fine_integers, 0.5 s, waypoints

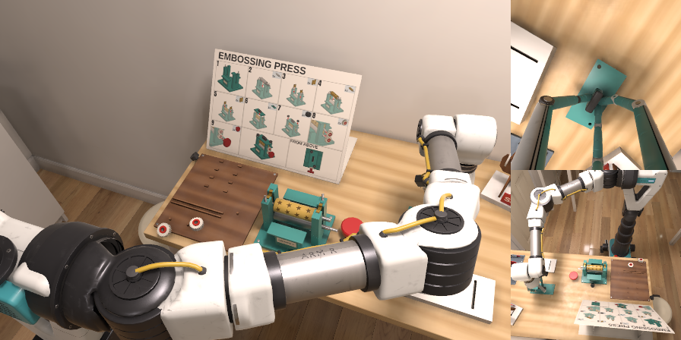R 575 -599 16, 0 0 -100, 100 -4 0, 8, tips 0 -15 198, 4 8 196, -3 8 196. Base. Camera -126 -468 936, 59 30 -75, 35 -93 -9
57460,-59855,1646,-22600,-21787,-12,838,0,-1490,19766,361,765,19559,-350,765,19565,0,0,0

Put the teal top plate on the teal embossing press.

56842,-58198,9340,-22639,-21742,-7,4457,0,2063,18165,-2840,-1638,17458,2851,-1637,17463,-1,15,0
